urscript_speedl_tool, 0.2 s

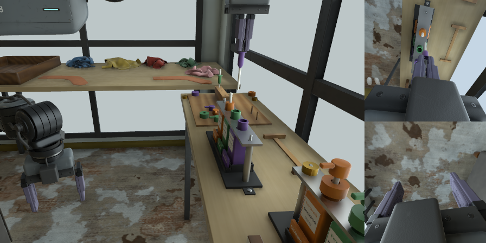R -297 413 471, 0 100 0, -93 0 -37, 94. L 153 70 644, 0 100 0, 100 0 8, 7. Base. Camera 1163, 0 40 92, 100 -1 0

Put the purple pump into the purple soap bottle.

speedl(in_tool([0.000, 0.000, 0.000, 0.00, 0.00, 0.00]), a=5) # right
rq_move(0) # right
speedl(in_tool([-0.277, -0.039, 0.004, 0.00, 0.00, 0.00]), a=5) # left
rq_move(255) # left
set_base([0.000, 0.000, 0.00])
